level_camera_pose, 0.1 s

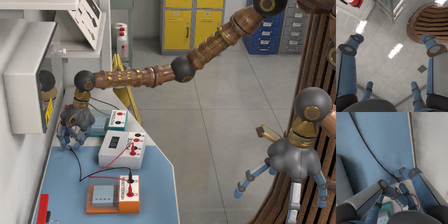R -343 1098 1536, -21 97 -11, -57 -3 82, 0, tips 0 35 122, 22 0 179, 0 45 179, -15 0 179. L 318 809 929, -10 99 3, 2 -2 100, 195, tips 0 110 179, 110 0 179, 0 -110 179, -110 0 179. Base. Camera 1127, 2 52 86, 100 -3 0
R414775634479597489443497582000t500500500i500500500m500500500r500500500 L579702482490599503502498600195t500500500i500500500m500500500r500500500 B500500500

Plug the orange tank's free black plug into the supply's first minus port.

R414776634478597489443497582000
